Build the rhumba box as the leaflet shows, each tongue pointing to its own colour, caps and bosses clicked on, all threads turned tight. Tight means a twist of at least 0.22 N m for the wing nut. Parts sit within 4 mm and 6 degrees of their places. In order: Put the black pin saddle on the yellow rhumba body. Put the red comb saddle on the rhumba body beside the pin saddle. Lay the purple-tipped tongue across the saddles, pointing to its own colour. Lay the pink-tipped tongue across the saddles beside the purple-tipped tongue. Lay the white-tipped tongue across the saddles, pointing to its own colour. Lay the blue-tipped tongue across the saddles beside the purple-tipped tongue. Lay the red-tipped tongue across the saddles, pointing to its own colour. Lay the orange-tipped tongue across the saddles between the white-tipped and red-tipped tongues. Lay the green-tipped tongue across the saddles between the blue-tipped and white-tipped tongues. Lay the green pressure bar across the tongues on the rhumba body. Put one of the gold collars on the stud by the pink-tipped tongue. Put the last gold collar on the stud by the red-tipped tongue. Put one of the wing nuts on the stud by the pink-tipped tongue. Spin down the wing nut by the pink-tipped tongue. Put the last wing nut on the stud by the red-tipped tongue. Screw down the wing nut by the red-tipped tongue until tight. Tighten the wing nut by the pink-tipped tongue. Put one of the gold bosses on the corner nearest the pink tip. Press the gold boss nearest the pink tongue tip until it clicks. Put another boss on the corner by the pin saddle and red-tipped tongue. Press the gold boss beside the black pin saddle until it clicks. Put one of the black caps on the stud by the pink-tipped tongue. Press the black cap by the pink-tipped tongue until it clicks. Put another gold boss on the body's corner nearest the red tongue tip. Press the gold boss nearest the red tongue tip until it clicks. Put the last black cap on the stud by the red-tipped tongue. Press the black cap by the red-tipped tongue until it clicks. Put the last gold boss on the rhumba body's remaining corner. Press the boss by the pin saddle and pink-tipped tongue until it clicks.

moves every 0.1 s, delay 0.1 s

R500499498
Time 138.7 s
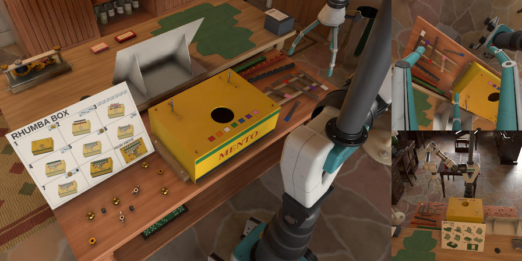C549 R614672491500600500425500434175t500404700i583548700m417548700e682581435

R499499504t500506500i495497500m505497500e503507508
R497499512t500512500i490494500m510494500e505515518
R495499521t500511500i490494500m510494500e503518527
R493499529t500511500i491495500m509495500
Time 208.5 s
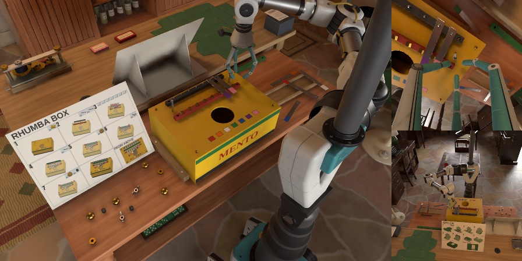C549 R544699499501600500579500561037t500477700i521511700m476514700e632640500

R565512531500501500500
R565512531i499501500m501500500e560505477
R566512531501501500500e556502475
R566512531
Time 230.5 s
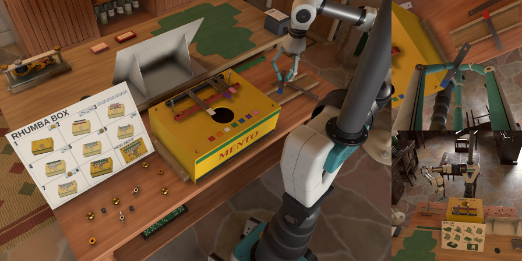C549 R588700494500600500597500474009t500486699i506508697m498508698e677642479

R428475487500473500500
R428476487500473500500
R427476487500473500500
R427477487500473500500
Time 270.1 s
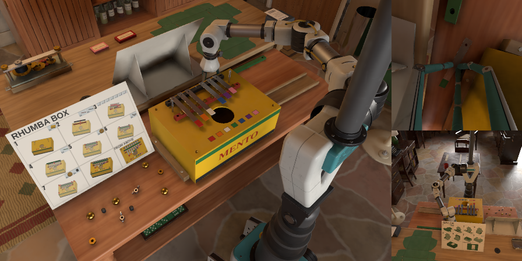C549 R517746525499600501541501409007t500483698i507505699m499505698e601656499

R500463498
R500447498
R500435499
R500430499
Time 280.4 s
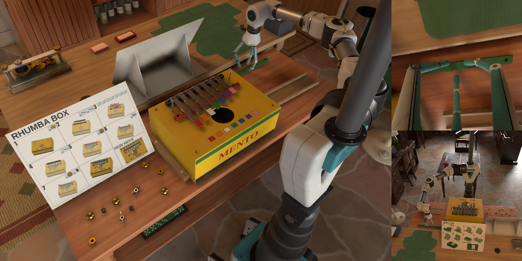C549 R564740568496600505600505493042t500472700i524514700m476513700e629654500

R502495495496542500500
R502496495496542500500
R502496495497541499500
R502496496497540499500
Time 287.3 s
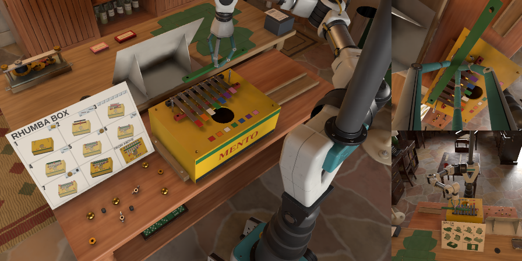C549 R522687499497600504563505423015t500476699i504507697m493507696e613632500

R464483440501499501500e460488494
R471499451e468495495
R479515464500499501500i494484495m505490497
R488523479
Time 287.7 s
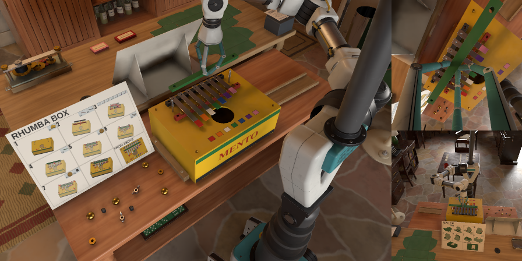C549 R512683481497600505564506424015t500476699i504507697m493507696e599628499

R494521489
R498513495
R500506498
hold
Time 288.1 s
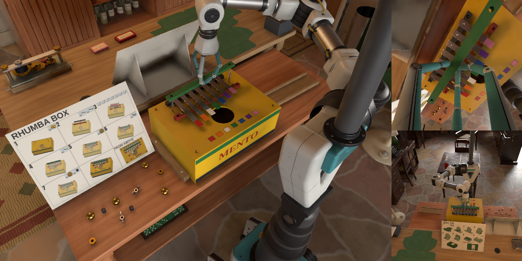C549 R510690478497600505565506424015t500475699i504507697m493507696e596631498

hold
hold
R500499498t500518495i495484495m504491497
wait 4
R500499499
hold
hold
R501500499500502501500m503490498
R502501498499503501500
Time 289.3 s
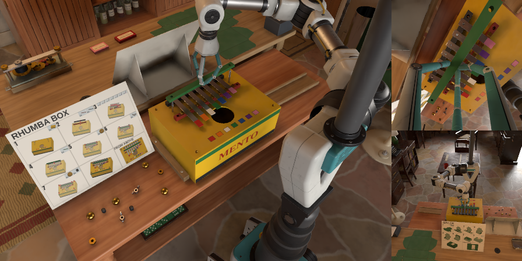C549 R510690478496600505565506424015t500475699i504507697m493507696e596631499

R502502498499503501500
R502503498499502501500
hold
Ri496484496
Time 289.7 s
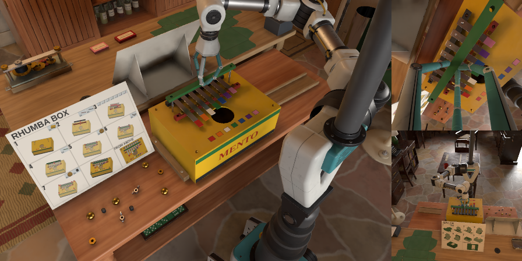C549 R510691478496600504563506422015t500475699i504507697m493506697e598632499

hold
hold
hold
hold
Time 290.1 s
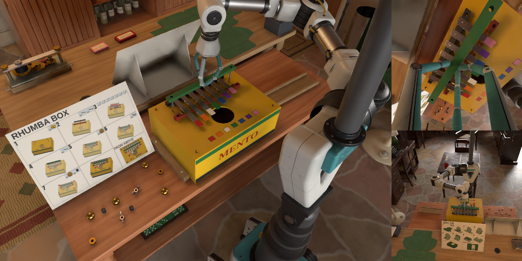C549 R510692478495600504562506422015t500475699i505507697m493506697e598632499

hold
R500501499499500500500
R500503499498499500500
R500505499
R499507499
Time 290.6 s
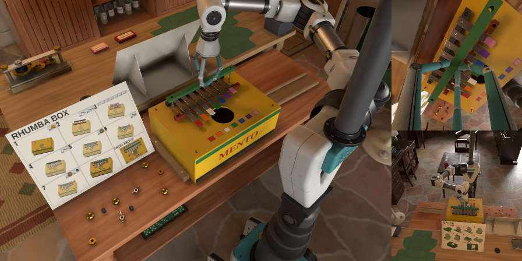C549 R510693478495600502563505422015t500475699i505507697m493506697e598633499

R499511498
R500516498
R500520498
R500521499
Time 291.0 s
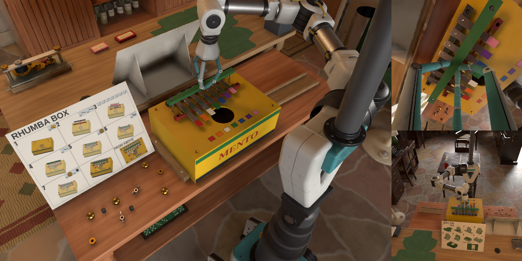C549 R510697478495600502563504422015t500475699i505507697m493506697e598635499

R500519499
R500516499m502490497
R500511498
hold
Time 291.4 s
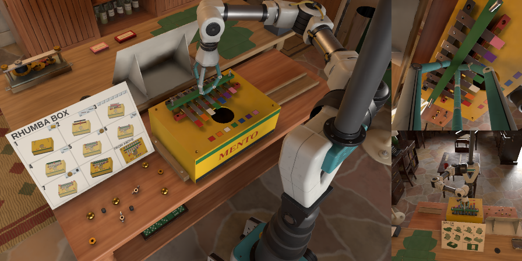C549 R510702478495600502563504422015t500475699i505507697m493506697e599638500

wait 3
Rt500509498i498493498m501495499
Rt500501500i500500501m500500501
Rt500499500i501500500m499500500
R500500499t500499500i502501500m498501500
Rt500498500m497501500
Rt500498500i503501500m497501500
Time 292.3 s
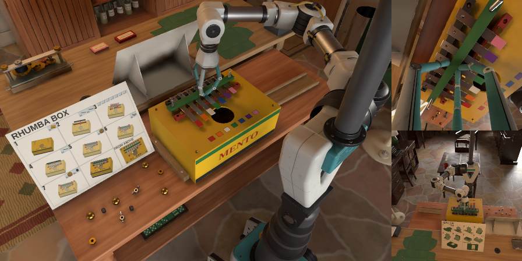C549 R510704478495600502563504422019t500473700i505508697m492508697e599639500

Rt500494500i513505501m489505501
Rt500493500i516506502m489505502
Rt500496500i515505502m490504502
Rt500501500i506502501
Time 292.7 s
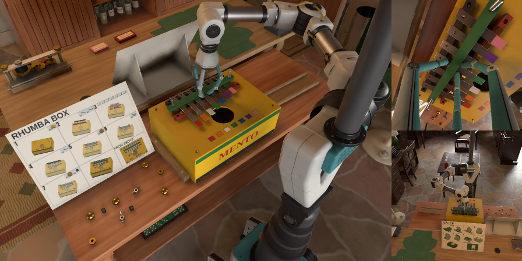C549 R510704478495600502563504422033t500468700i514511698m484511698e599639500

R500494499i504501501
R500487499t500503500i504501501m499500500
R500481499t500504500i505501501m499500500
R500480498t500504500i502500500
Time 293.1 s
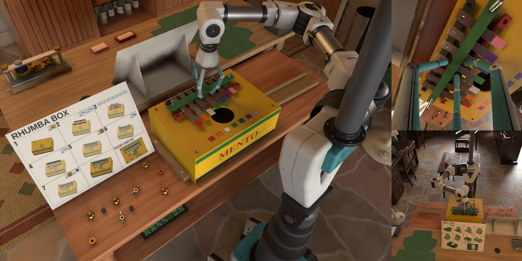C549 R510703478495600502563504422044t500468700i523514700m477513699e599639500

R500484498t500503500i499500500
hold
hold
hold
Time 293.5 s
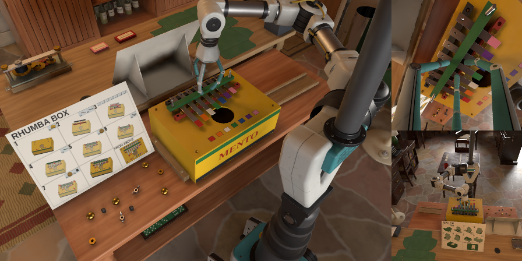C549 R510698478495600502563504422042t500472700i524514700m477513699e599636499

hold
Rm499500500
Rt500490503i509505503m491505503
Rt500468505i528516505m472516505
Rt500447502i546526502m454527502
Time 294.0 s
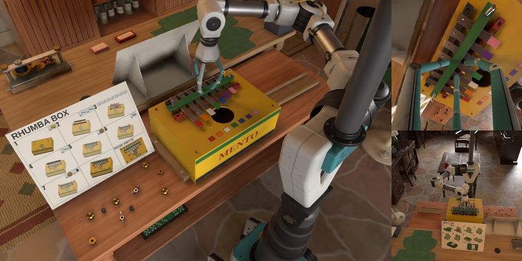C549 R510698478495600502563504422047t500470701i526515701m474515700e599636499

Rt500448497i546526497m453527497
Rt500467495i530517495m470518495
hold
Ri504502498
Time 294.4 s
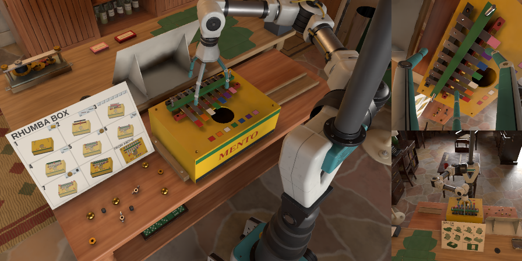C549 R510698478495600502563504422172t500407701i580546701m420546701e599636499

hold
R500497498t500503500i498499500m502499500
R500489498t500508500i493496500m507496500
R499478496500499500500t500511500i490494500m510494500
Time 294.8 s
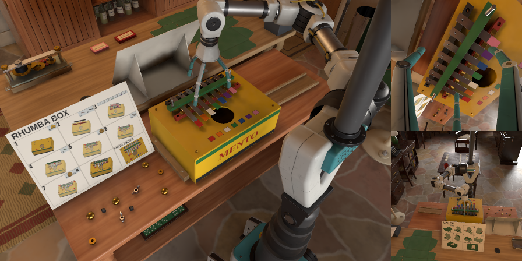C549 R510698478495600502563504422175t500406700i582547700m419547700e599636499

R495470491500496500500t500511499i491495499m509494499
R491467485501491499500t500511499i491495499m509494499
R485474476501485499500t500511500i490494500m510494500
R481481470502480499500t500513500i489494500m511494500
